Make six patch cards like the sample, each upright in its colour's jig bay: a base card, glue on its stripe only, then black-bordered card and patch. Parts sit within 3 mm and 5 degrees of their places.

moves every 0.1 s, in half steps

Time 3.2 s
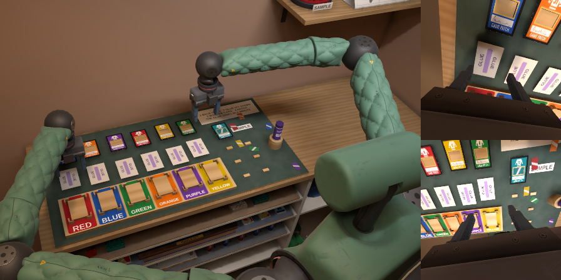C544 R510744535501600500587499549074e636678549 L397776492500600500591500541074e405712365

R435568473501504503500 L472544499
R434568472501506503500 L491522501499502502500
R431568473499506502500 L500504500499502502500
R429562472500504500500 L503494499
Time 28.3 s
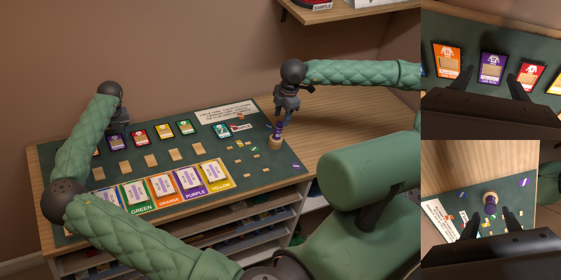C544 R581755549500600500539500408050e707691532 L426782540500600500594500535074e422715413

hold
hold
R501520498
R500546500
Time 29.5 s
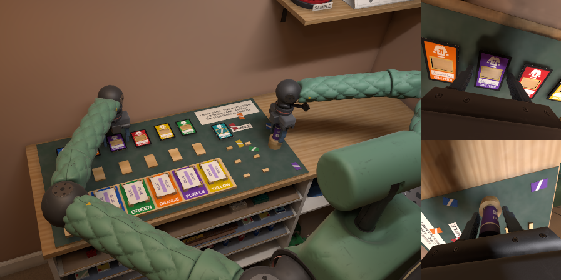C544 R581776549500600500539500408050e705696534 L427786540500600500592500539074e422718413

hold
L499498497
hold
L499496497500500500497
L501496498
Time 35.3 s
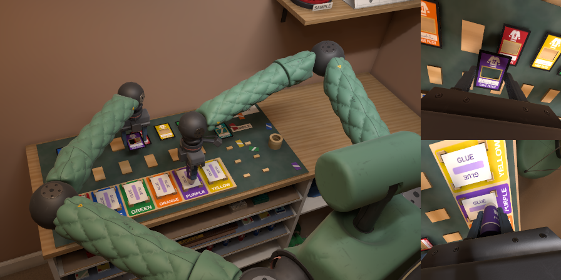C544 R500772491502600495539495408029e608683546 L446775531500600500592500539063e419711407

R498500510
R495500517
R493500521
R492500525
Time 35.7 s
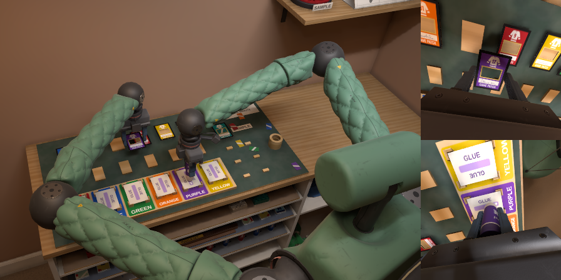C544 R498772494502600495539494408029e609684547 L446775531500600500592500539063e419711407

R491500527
R491500527
R491500527
R492500525e492506499
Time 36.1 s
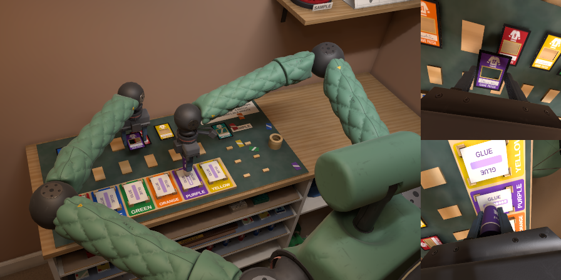C544 R495772500502600495539494408029e609685547 L446775531500600500592500539063e419711407

R496500520e494504500
R498500514e493512501
R498498510
R500490504
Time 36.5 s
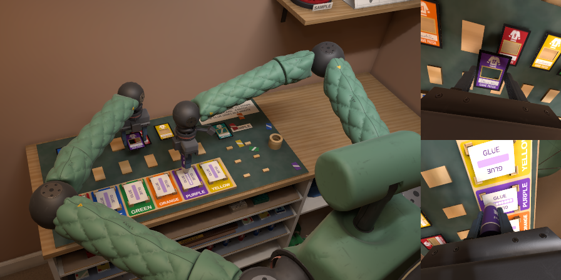C544 R494772503502600495539494408029e609684547 L446775531500600500592500539063e419710407

R509480499
R540474493
R576478489
R599486487
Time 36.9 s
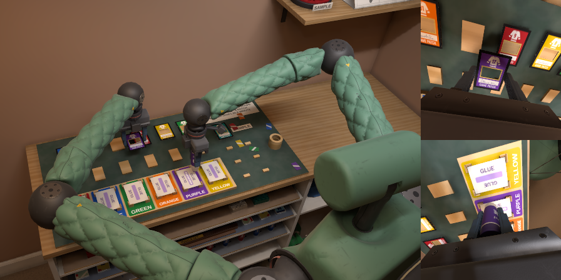C544 R505768502502600495539495408029e617682548 L446775531500600500592500539063e419710407

R605496488e582502511 L504496500
R587508489
R562516491
R533518494
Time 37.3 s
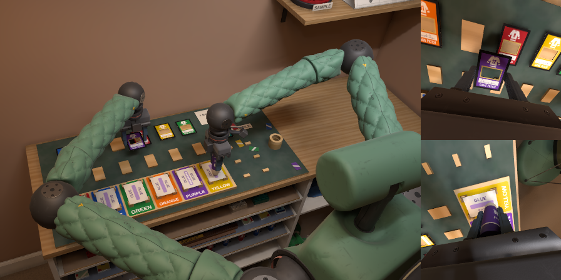C544 R522770500502600495539495408029e633683550 L446775531500600500592500539063e419711407

R510516498
R501508498
R499502497
R499502502
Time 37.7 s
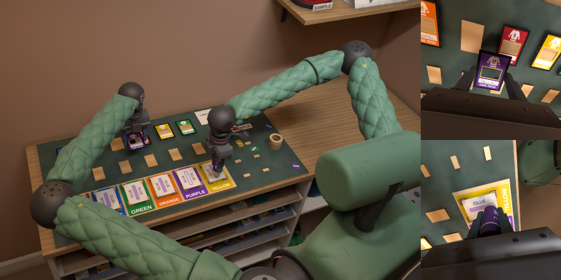C544 R522772500502600495539495408029e633684550 L447775531500600500592500539063e419711407

R496502509
R493502517
R491502522
R490502524
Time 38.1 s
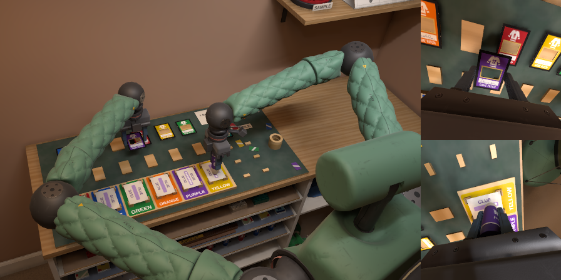C544 R520772504502600495539494408029e634684550 L447775531500600500592500539063e419711408

R488502528
R489502526e491504501
R491502527
R490502524
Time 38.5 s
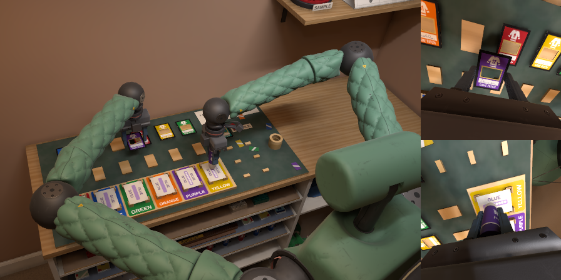C544 R518772510502600495539494408029e633684550 L446775531500600500592500539063e419711408

R491502520
R495502513
R499500508 L506498496
R499492502 L526498480
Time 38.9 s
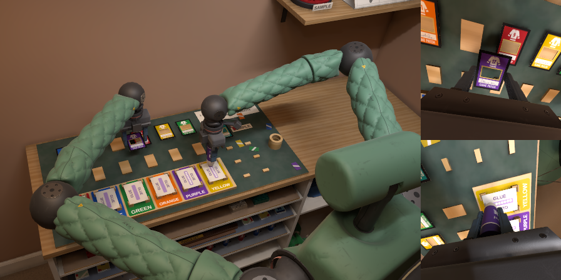C544 R517772513502600495539494408029e633685550 L447775531500600500592500539063e419711407

R503480503 L550496464
R516456513 L573496450
R536442528502500501500 L588496441
R557458550 L594500436
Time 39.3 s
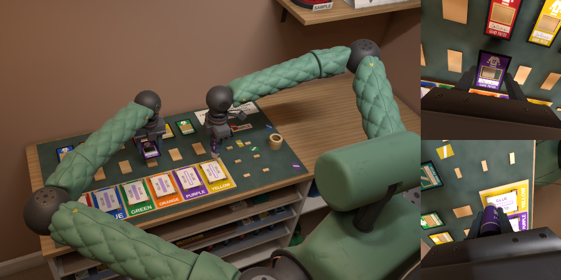C544 R520764516502600496539495408029e639682549 L461775522500600500592500539063e416711403

R572484565e579506498 L594500436
R576498571500500500500e580512497 L594502437
R576498573502500501500e578516494 L594502437
R576498571e577518491 L592502437
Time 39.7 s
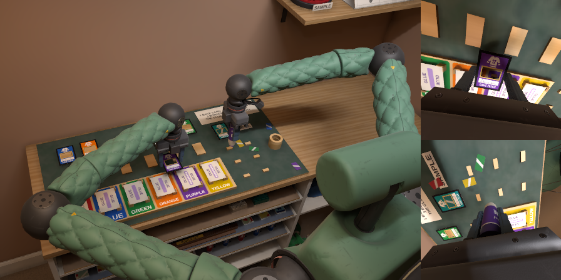C544 R538763533501600496539496408029e659683548 L484776506500600500592500539063e415712400

R576496571503500499500e574518490 L589502438
R574496570503500499500e570518488 L572512448
R574498570e566520487 L553520462
R574498570502500501500e565520484 L526516479
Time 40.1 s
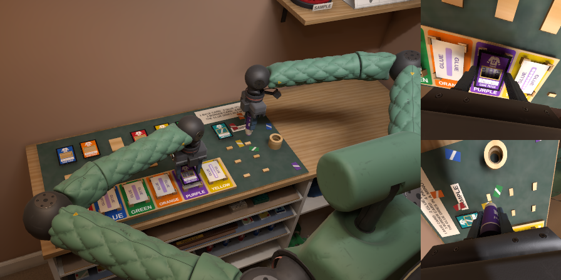C544 R555763549501600497539497408029e677686545 L498779497500600500592500539063e416713401

R573496568e559518484
R575496569503500499500e557518483
R573496568e548516483
R573496568503500499500e546516483 L501498498
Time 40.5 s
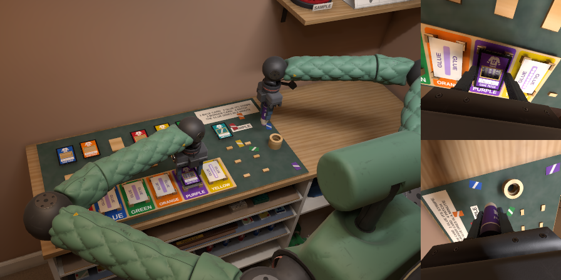C544 R571763565501600498539498408029e692690540 L498780497500600500592500539063e416714401

R574496570504500502500e545516482
R575498569e540514482
R575496569 L499498497
R564496559
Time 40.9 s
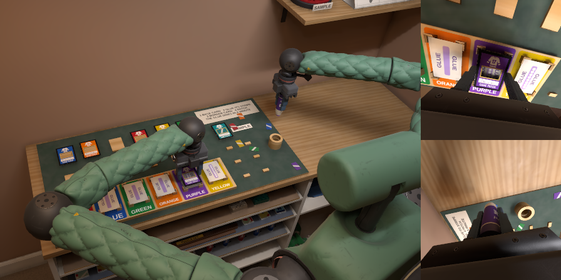C544 R587763580500600499539499408029e704693534 L498780497500600500592500539063e416714401

R547496544503500499500
R525496523
R507496505
hold
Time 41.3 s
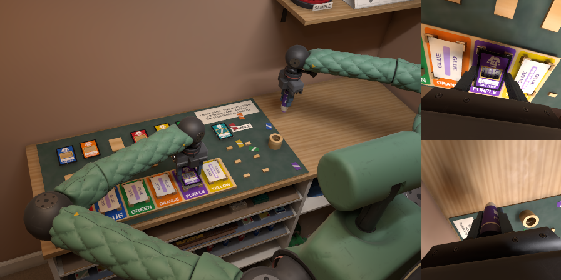C544 R592763585500600500539500408029e707695533 L498780497500600500592500539063e416714401

hold
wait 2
R500494496
L500498496
R498494495
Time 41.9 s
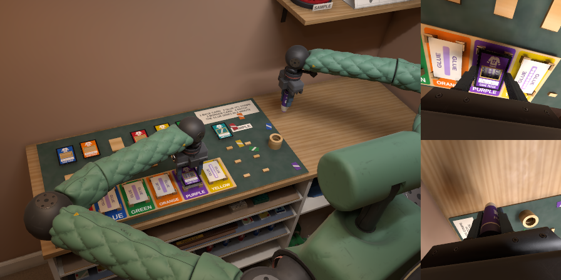C544 R592763585500600500539500408029e707695533 L498780497500600500592500539063e416714401

hold
L499496497
hold
L499498497
L500502496
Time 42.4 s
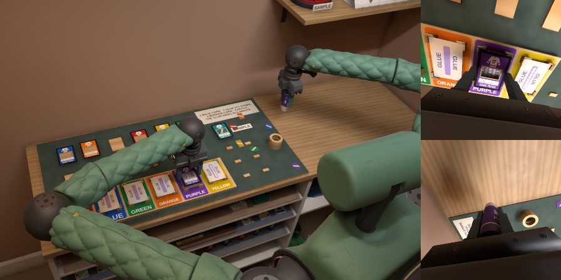C544 R592763585500600500539500408029e707695533 L498780496500600500592500539063e416714401

L500506496
L499506497
L499506497
L501504498
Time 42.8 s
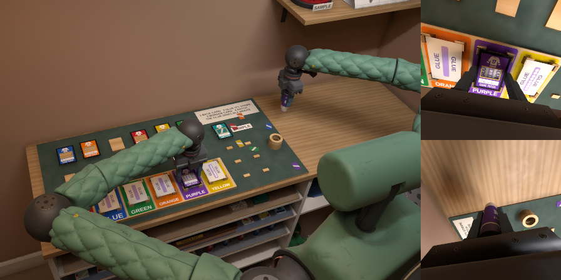C544 R592763585500600500539500408029e707695533 L498782496500600500592500539063e416715401

L501502498500498500510
L499498497500498500507
hold
hold
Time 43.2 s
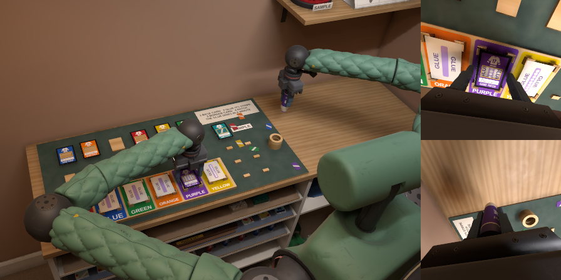C544 R592763585500600500539500408029e707695533 L498782496500600500592500540070e416715401

hold
hold
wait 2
L501488498
L498478504
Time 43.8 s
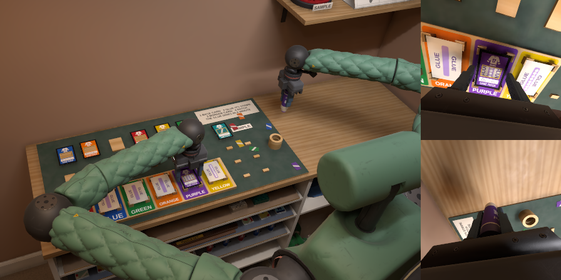C544 R592763585500600500539500408029e707695533 L498781496500600500592500540070e416715401

L488470528
L475470555500502500504
L466482577
L460492590
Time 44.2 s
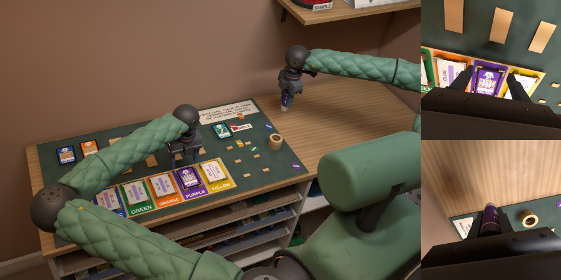C544 R592763585500600500539500408029e707695533 L492776510500600499592500539074e418713406

L460496594
L460496594e535502562
L461498592e535500560
Re489494506 L461496592
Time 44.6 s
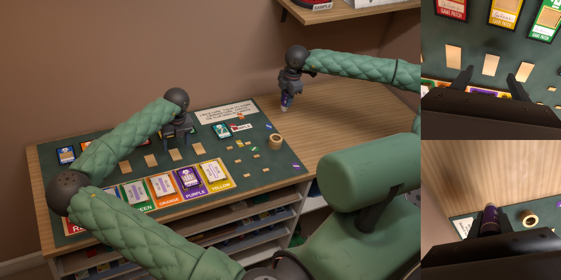C544 R592763585500600500539500408029e707695532 L483777531500600499592500539074e424712417

L459496591
L459496591
L459502591
L463502588
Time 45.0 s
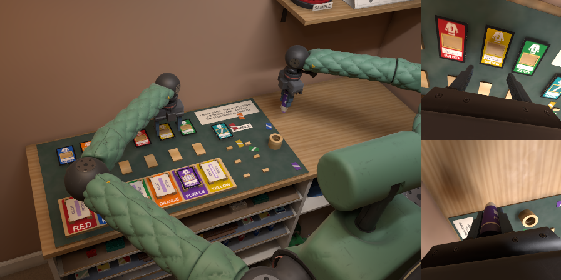C544 R592763585500600500539500408029e707694532 L475777551501600499592500539074e433712430

L472518566
L483530541
L491524516
hold
